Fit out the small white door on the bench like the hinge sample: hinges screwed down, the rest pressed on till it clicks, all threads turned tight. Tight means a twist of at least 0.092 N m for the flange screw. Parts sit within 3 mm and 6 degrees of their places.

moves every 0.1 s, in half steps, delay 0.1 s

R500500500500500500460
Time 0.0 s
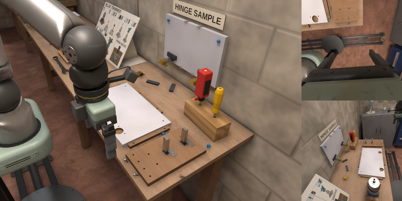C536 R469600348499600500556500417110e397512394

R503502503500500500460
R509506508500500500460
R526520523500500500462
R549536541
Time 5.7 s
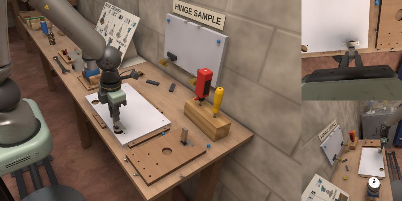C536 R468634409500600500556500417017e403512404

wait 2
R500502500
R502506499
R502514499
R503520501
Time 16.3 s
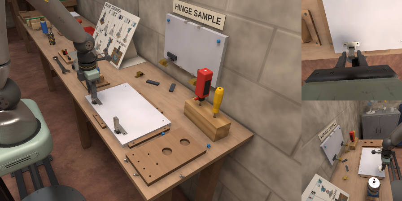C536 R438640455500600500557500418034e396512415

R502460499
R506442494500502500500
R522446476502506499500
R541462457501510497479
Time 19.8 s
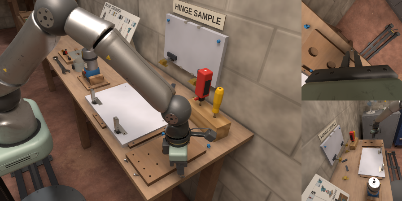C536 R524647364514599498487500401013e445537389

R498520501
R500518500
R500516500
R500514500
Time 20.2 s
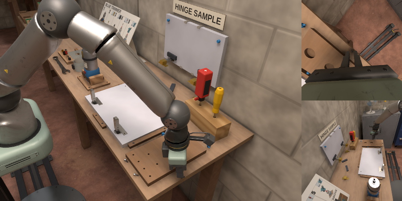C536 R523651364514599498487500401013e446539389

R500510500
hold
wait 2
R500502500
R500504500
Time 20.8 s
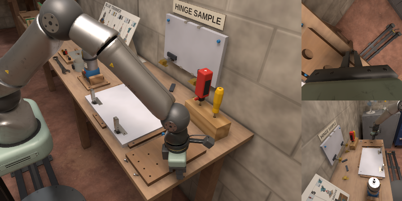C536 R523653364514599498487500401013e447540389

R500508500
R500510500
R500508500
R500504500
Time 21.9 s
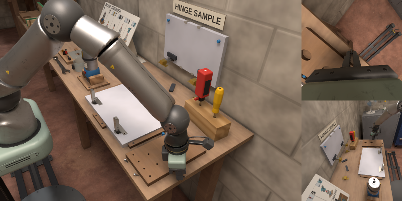C536 R523654364514599498487500401008e448541388

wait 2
R500500500
R498492501
R495474504501502504500
R489458510503506510500
R466460532505512528500
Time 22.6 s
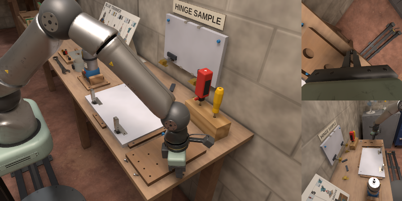C536 R523651364512599499486500401008e447540389

R444470554509518546500
R426482570515524560500
R415490580522530567500
R412494584525530570500
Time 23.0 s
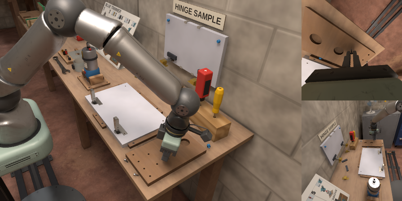C536 R509645376477597508470501405008e448540394

R410494584529530570500
R410492584535530569500
R409492582538530565500
R415494576538528559500
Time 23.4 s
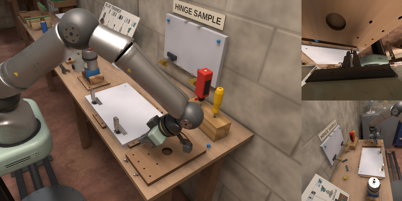C536 R490643395438569537449500414008e455548394

R427496568537526549500
R450502548526520534500
R473508526514510518500
R489508512507504508500
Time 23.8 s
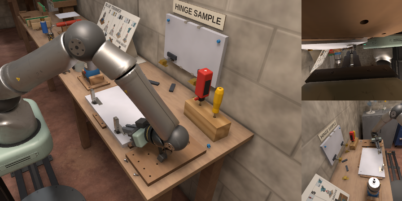C536 R476643407429537560436500424008e458554389

R496506501
hold
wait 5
R501502502
R499504503
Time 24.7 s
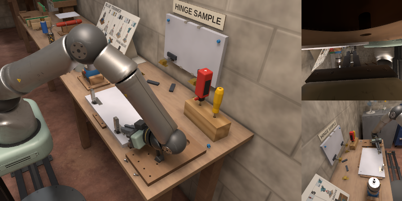C536 R475644408429535561435500424008e459556389

R498508501
R500510500
R500510500
R500510500
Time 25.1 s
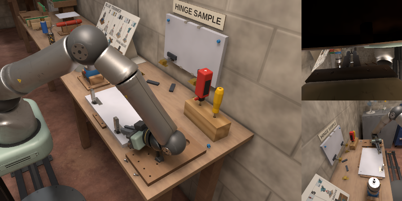C536 R475645408429535561435500424008e460557389

R500508500
R500506500
hold
hold
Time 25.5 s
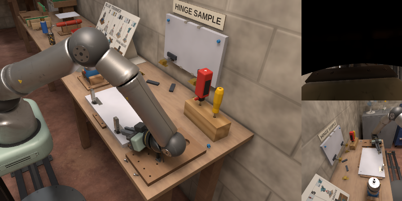C536 R475647408429535561435500424008e461558388

R500500500500500500510
R500500500500500500507
hold
hold
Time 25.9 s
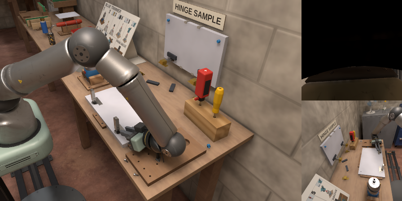C536 R475647408429535561435500424015e461558388

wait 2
R502498499
R503492497
R508482487496494495500
R513476477492486490500
R513484468484472478500
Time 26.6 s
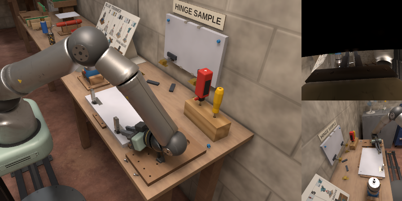C536 R476645406428537559436500423015e460557389

R508494461479458467516
R504500461478448459500
R501504458481444454500
R501506458486444450500
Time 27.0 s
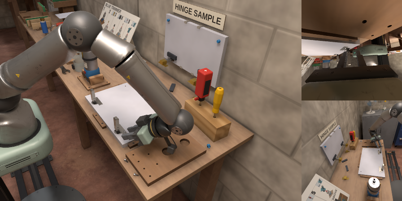C536 R478643399426560531461501408031e455548395

R501506458490444449500
R502504460495446447500
R502504460502446447500
R503504457506444448500
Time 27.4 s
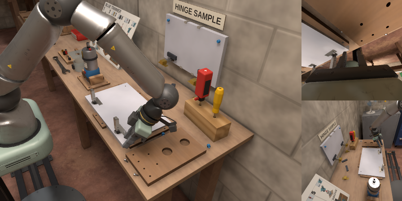C536 R478645389449586499503501400031e442533400

R503506457511446450500
R502504460517450455500
R502504466517456461500
R503502476512470473500
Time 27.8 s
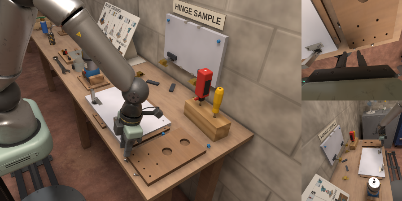C536 R479646380486599495543501410031e426522396

R502500487506484487500
R501500496503494495500
hold
hold
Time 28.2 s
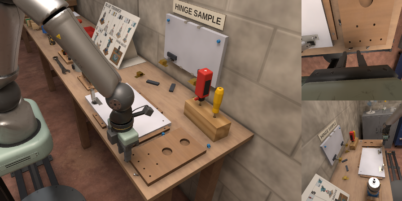C536 R479646377500600500556500417031e420520391

hold
hold
R500504500
R499512503
R499526503501498502500
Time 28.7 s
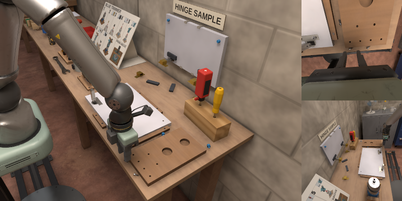C536 R479646377500600500556500417031e420520391

R498536501
R498536501
R498526501
R500516500
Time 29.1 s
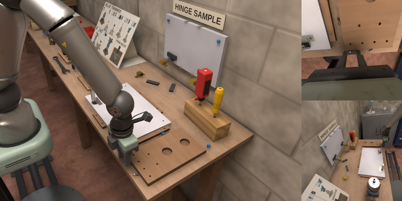C536 R478653377499600500557501418031e425523390

R500508500
hold
hold
R500504500500500500469
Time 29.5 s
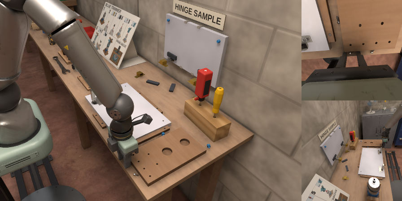C536 R478655377500600500557500418031e426523390

hold
hold
hold
hold
hold
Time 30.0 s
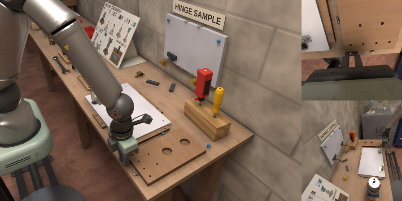C536 R478655377500600500557500418015e426523390

R500500500
R500494500
R499472504
R498450513
R498438539
R496432566
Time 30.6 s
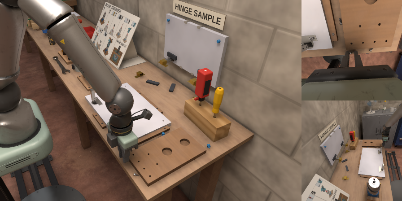C536 R478649378500600500557500418015e422521392

R493430588
R490434598
R492440604503498501500
R490448606
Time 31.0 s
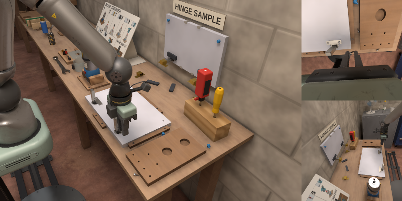C536 R477634396500600499557499418015e410515400

R489476607501494502500
R487510607500488500500
R487538607502482499500
R485552608502480499500e542514520
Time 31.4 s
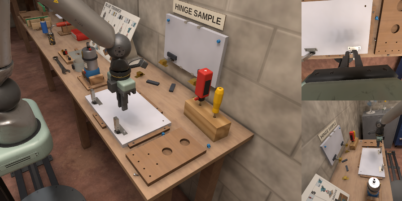C536 R474629420499600500561500421015e405513406

R484558606500480500500
R487558601500482500500
R488554586502484499500
R491550564502488499500
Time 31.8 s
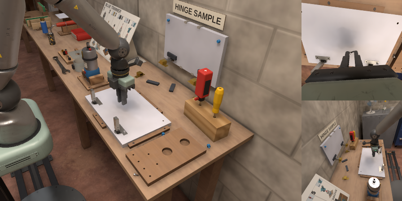C536 R471641443499600499572500431015e416517413

R495538535
R498526513500498500500
R500514500
R500506500
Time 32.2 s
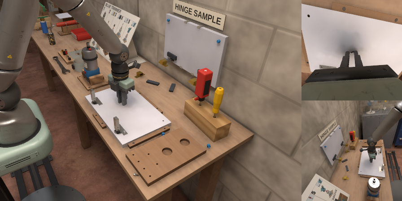C536 R470650452500600500576500435015e423521418

hold
hold
hold
R499500498500500500510
hold
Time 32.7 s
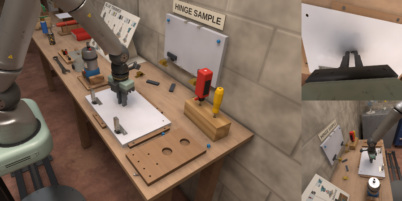C536 R470650452500600500576500435015e424522418

hold
hold
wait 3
R500494500
R500488500500502500500
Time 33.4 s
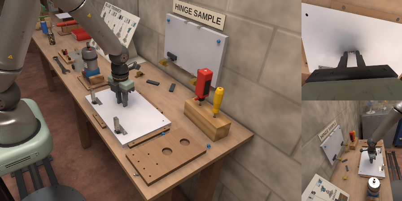C536 R469650452500600500576500435025e424522418

R501480502501512497500
R499472503503528497500
R497476503503548497500
R497484505503566495497
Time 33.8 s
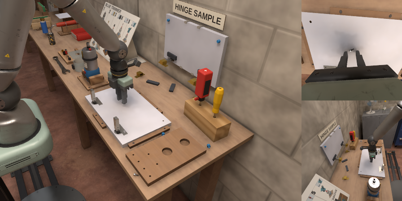C536 R469645453501600501565500424025e420520417

R498490507504574492500
R496492506504578492500
R497492505502578493500
R496492506499578492500
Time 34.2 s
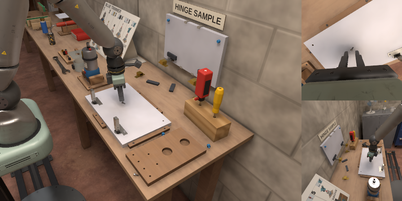C536 R469643454508600501514500401022e414517420

R496492506499572492500
R497494505500564494500
R499496503499544496500
R499498503499522498500
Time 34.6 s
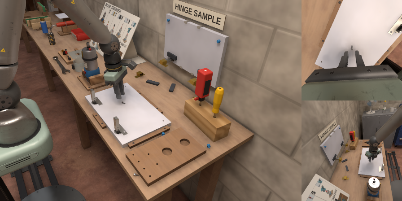C536 R468641455512599495463500407022e409517425

R500500500500510500500
R500500500
hold
hold
hold
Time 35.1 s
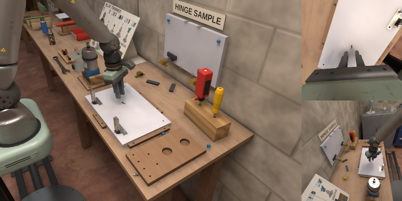C536 R468641455512599494457500410022e408517426

R500504500
R500512500
R501526497
R501536497
R500534500499498498500
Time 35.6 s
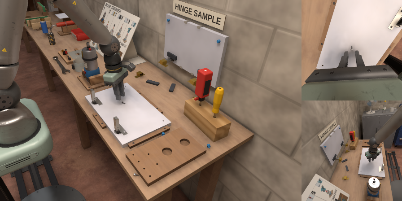C536 R468644455512599494457500410022e410518427

R500526500
R500516500500500500500
R500508500
hold
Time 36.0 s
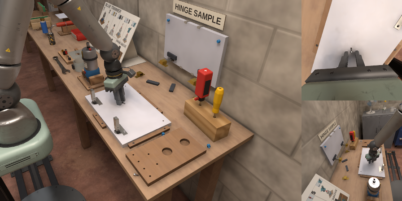C536 R468650455513599494458500409022e413520430

hold
R500504500500500500478
hold
hold
hold
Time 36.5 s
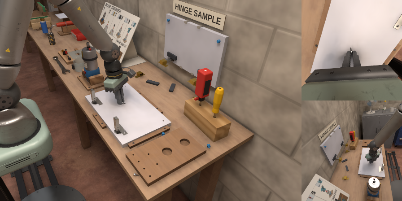C536 R468650455512599494458500409008e413520430

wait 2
R501500502
R501494502
R498476501501500502500
R496460499502500508500
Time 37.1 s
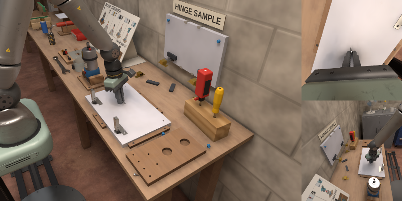C536 R468649455512599494458500409008e413520430

R484462497510500524500
R472472497520500542500
R463486497527500556500
R458494499532500565500
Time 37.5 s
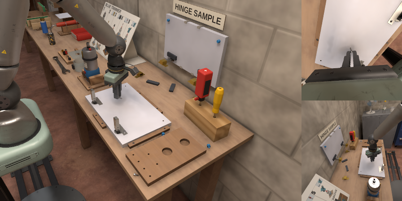C536 R463642454490599504458499409008e413518423

R456498500534502567500e585536464
R453498498535502569500
R453500497533500569500
R455500498532500567500
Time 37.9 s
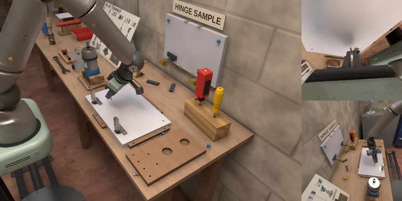C536 R453641454444578527457500410008e430525415

R459500497531500562500
R465502497526500555500
R474506498518500536500
R487510498508500518500
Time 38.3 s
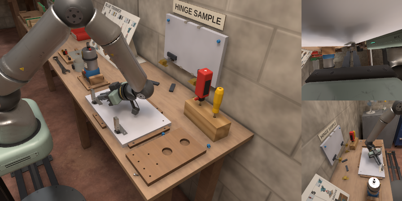C536 R445641453417540540457500410008e449540410

R496508499
R500506500501500502500
hold
hold
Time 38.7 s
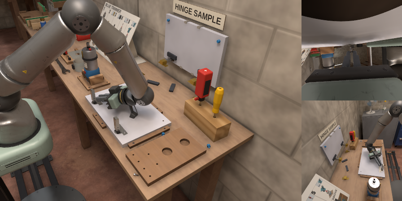C536 R444643453415535540457500410008e453544409

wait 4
R500500500498500501500
R501500502492500502500
R501500502490500503500
R501500502489500504500
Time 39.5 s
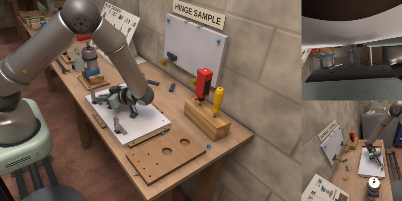C536 R444643453415535540457497410008e453544410

R501500502489500504500
R501500502492500502500
hold
hold
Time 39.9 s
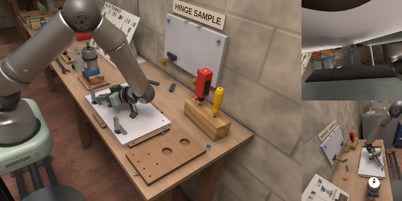C536 R444643454414536537457490410008e452544412

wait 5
R500502500
R500506500
R500508500
R498510501
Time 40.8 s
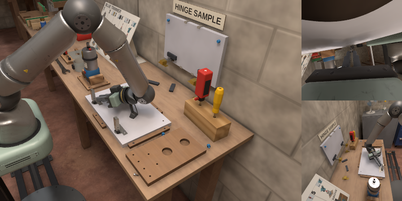C536 R444643453414536537457490410008e453544412

R497510499
R499510498
R500510500
hold
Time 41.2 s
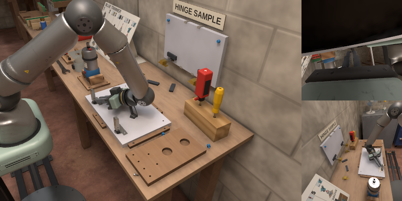C536 R444646453414536537457490410008e454546412

R500502500
hold
hold
R500500500498500501510
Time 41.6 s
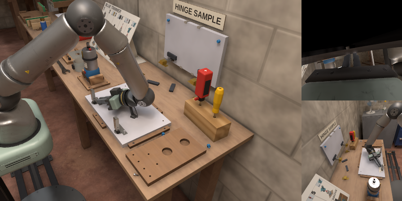C536 R444646453414536537457490410008e454546412

R500500500498500501507
R500500500500500500500
hold
hold
hold
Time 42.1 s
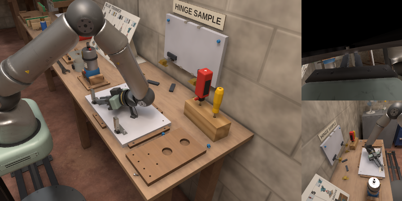C536 R444646453414536537457489410015e454546412

R502498499
R508492498
R525482492
R548476485
R577480477
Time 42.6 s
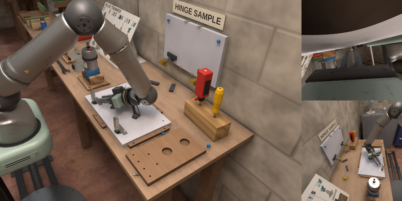C536 R448643452414536537457489410015e454546412

R600490470500498500505
R601496456496492495500
R586500442492486488500
R560504419488472475500
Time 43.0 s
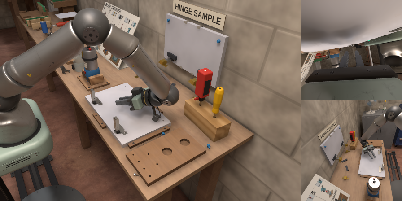C536 R469641444414539533460488409020e458552409

R539506399484460463500
R525504389485454454500
R522504386490450451500
R520504382497448451500
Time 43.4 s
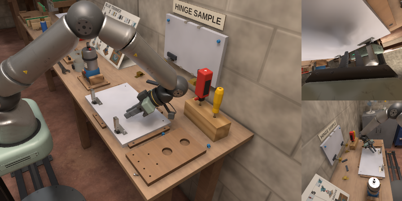C536 R477642422424565503484487402020e455547409

R520506382502448449500e438434470
R520506382509448449500
R521504384514446451500
R522504386519446454500
